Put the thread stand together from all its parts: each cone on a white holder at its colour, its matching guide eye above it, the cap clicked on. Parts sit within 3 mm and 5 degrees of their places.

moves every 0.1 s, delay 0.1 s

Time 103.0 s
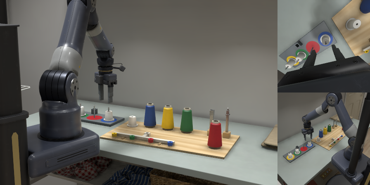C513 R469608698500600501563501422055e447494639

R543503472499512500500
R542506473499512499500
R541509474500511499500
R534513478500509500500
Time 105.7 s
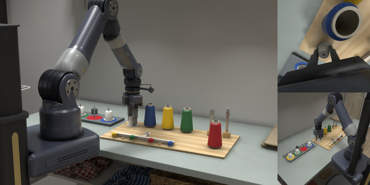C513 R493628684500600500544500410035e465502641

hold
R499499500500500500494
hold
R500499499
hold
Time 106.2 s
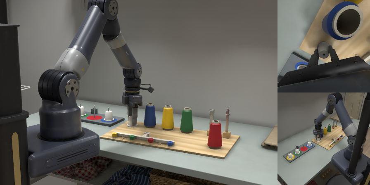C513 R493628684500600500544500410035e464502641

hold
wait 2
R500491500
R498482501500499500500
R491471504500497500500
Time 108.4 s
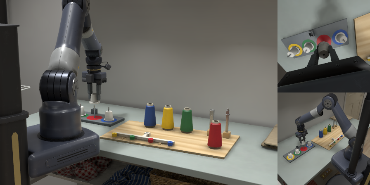C513 R447608713500600500588500452035e438498647

hold
R500501498
R500503497
R500504497
R500504498
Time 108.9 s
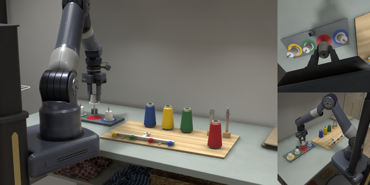C513 R447609713500600500588500452035e438498647

R500505499
R501506499
R501508499
R500511499
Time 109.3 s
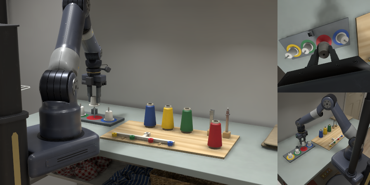C513 R447612713500600500588500452035e438500649

R500515499
R500519499
R501520499
R501518499
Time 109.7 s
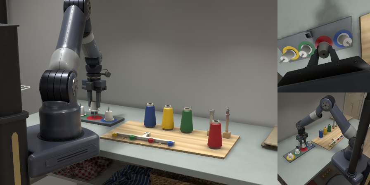C513 R447620713500600500588500452035e439503652

R500514499
R500511499
R500507499
R501503499
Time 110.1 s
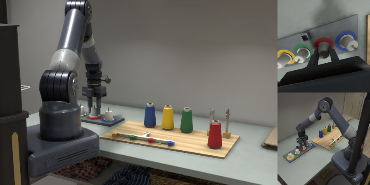C513 R447626713500600500588500452035e439506655

R501501499
hold
hold
R500500499500500500527
hold
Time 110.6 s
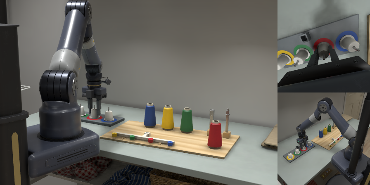C513 R447626713500600500588500452035e439506655

hold
hold
hold
hold
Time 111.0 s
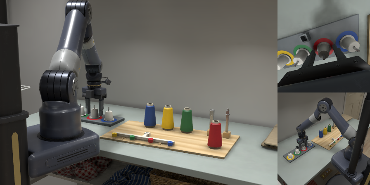C513 R447627713500600500588500452062e439506655

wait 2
R501489499
R502478498
R507465496
R514458491
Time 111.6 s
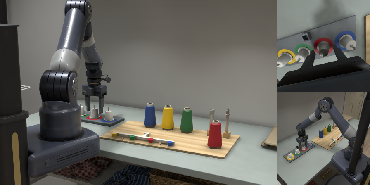C513 R449618712500600500588500452062e439502651

R527461484
R538471479
R545479476
R547485474
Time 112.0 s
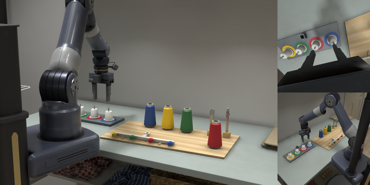C513 R461605706500600500588500452062e445494640

R548489473
R549491473
R549492473
R549492473
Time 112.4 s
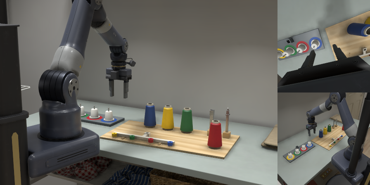C513 R485600693500600500588500452062e453491633

R549493474
R548495474
R544500476
R537504480
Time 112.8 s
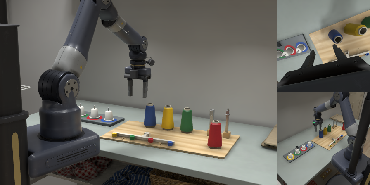C513 R504598683500600500588500452062e462492628

R523508487
R511508493
R504505497
hold
